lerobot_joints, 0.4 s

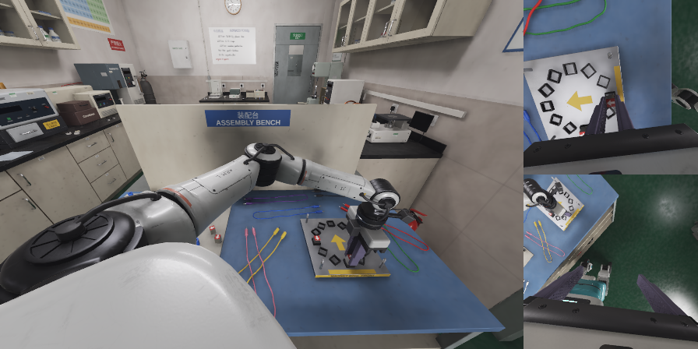R joints 149 32 -99 85 -40 115 -119, 335 -164 524, 0 0 -100, 0 -100 0, 128. L joints 85 27 -100 72 -91 77 10, 554 172 53, 0 0 -100, -58 -81 0, 19. Torso joints 405. Base. Head 54 32. Camera 123 72 577, 50 68 -53, 81 -59 0
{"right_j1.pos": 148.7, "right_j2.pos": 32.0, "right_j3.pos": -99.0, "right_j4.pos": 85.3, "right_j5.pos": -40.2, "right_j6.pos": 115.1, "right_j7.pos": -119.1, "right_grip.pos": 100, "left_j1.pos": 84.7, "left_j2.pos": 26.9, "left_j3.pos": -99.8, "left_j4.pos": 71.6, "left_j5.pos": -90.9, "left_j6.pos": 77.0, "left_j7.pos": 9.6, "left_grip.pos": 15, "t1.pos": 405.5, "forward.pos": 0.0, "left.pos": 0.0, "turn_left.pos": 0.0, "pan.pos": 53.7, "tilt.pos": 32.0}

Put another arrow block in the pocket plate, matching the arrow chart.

{"right_j1.pos": 148.7, "right_j2.pos": 32.0, "right_j3.pos": -99.0, "right_j4.pos": 85.3, "right_j5.pos": -40.1, "right_j6.pos": 115.1, "right_j7.pos": -119.1, "right_grip.pos": 100, "left_j1.pos": 83.6, "left_j2.pos": 26.6, "left_j3.pos": -100.1, "left_j4.pos": 70.8, "left_j5.pos": -91.4, "left_j6.pos": 75.9, "left_j7.pos": 9.3, "left_grip.pos": 0, "t1.pos": 405.5, "forward.pos": 0.1, "left.pos": 0.0, "turn_left.pos": 0.0, "pan.pos": 53.7, "tilt.pos": 32.0}
